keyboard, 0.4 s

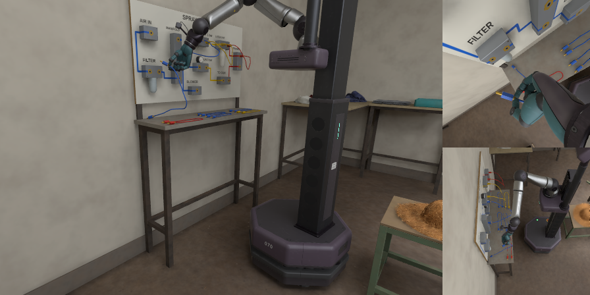R -245 -42 1279, -58 55 -60, -12 67 73, 0, tips 17 35 106, 19 52 108, 6 45 63, -10 43 56, -22 42 51. Base. Camera 996, 0 25 97, 100 -2 0

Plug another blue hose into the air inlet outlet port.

> a14 r64 w12 k11 e12 l2
